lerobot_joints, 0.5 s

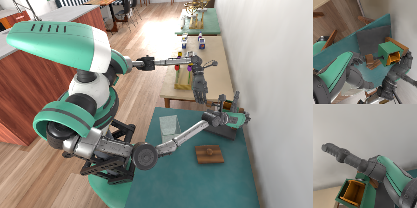R joints 71 2 -57 54 -155 29 -84, 748 127 888, 30 83 -48, 94 -34 -1, 49, tips 123 15 40, 21 79 125, 4 79 126, -12 79 122, -28 80 109. L joints 57 53 -35 87 103 -78 118, 587 196 923, 19 -98 -12, -4 -12 99, 75, tips 15 -2 125, 20 -92 126, 4 -91 125, -12 -92 121, -27 -93 108. Torso joints 185. Base. Camera 466 -488 1512, -17 71 -69, 98 16 -8
{"right_j1.pos": 71.2, "right_j2.pos": 1.8, "right_j3.pos": -56.6, "right_j4.pos": 53.9, "right_j5.pos": -155.0, "right_j6.pos": 29.3, "right_j7.pos": -83.7, "right_grip.pos": 51, "right_thumb_x.pos": 123.4, "right_thumb_y.pos": 14.8, "right_thumb_z.pos": 39.6, "right_index_x.pos": 20.7, "right_index_y.pos": 78.8, "right_index_z.pos": 125.5, "right_middle_x.pos": 3.7, "right_middle_y.pos": 79.1, "right_middle_z.pos": 125.6, "right_ring_x.pos": -12.4, "right_ring_y.pos": 79.0, "right_ring_z.pos": 121.9, "right_little_x.pos": -27.7, "right_little_y.pos": 80.3, "right_little_z.pos": 108.8, "left_j1.pos": 57.0, "left_j2.pos": 53.4, "left_j3.pos": -35.2, "left_j4.pos": 87.3, "left_j5.pos": 102.7, "left_j6.pos": -77.9, "left_j7.pos": 118.1, "left_grip.pos": 78, "left_thumb_x.pos": 14.7, "left_thumb_y.pos": -1.7, "left_thumb_z.pos": 124.6, "left_index_x.pos": 20.4, "left_index_y.pos": -91.7, "left_index_z.pos": 125.8, "left_middle_x.pos": 4.0, "left_middle_y.pos": -91.4, "left_middle_z.pos": 125.4, "left_ring_x.pos": -12.4, "left_ring_y.pos": -92.3, "left_ring_z.pos": 121.2, "left_little_x.pos": -27.4, "left_little_y.pos": -92.9, "left_little_z.pos": 107.9, "t1.pos": 185.1, "forward.pos": 0.0, "left.pos": 0.0, "turn_left.pos": 0.0}

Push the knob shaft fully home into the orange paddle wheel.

{"right_j1.pos": 71.1, "right_j2.pos": 1.9, "right_j3.pos": -56.6, "right_j4.pos": 54.2, "right_j5.pos": -154.9, "right_j6.pos": 29.4, "right_j7.pos": -83.7, "right_grip.pos": 50, "right_thumb_x.pos": 123.6, "right_thumb_y.pos": 14.7, "right_thumb_z.pos": 39.6, "right_index_x.pos": 20.7, "right_index_y.pos": 77.1, "right_index_z.pos": 125.4, "right_middle_x.pos": 3.7, "right_middle_y.pos": 77.3, "right_middle_z.pos": 125.7, "right_ring_x.pos": -12.2, "right_ring_y.pos": 77.6, "right_ring_z.pos": 121.8, "right_little_x.pos": -27.7, "right_little_y.pos": 80.3, "right_little_z.pos": 108.8, "left_j1.pos": 58.0, "left_j2.pos": 53.0, "left_j3.pos": -35.3, "left_j4.pos": 88.0, "left_j5.pos": 102.3, "left_j6.pos": -78.1, "left_j7.pos": 119.7, "left_grip.pos": 78, "left_thumb_x.pos": 14.8, "left_thumb_y.pos": -2.5, "left_thumb_z.pos": 124.6, "left_index_x.pos": 21.6, "left_index_y.pos": -91.5, "left_index_z.pos": 125.6, "left_middle_x.pos": 4.1, "left_middle_y.pos": -91.1, "left_middle_z.pos": 125.2, "left_ring_x.pos": -12.3, "left_ring_y.pos": -92.3, "left_ring_z.pos": 121.1, "left_little_x.pos": -27.5, "left_little_y.pos": -92.7, "left_little_z.pos": 107.9, "t1.pos": 185.1, "forward.pos": 0.2, "left.pos": 0.0, "turn_left.pos": 0.0}
